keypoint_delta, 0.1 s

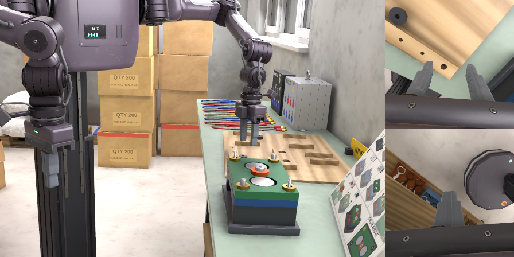R -274 324 777, 0 100 0, -73 0 68, 0. L 194 371 1287, 0 100 0, 46 0 -89, 48. Base. Camera 491, 1 26 97, 100 -3 0

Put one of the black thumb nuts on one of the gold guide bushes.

R500500500503500498496500504 L502522559484501494514500505 B500500500
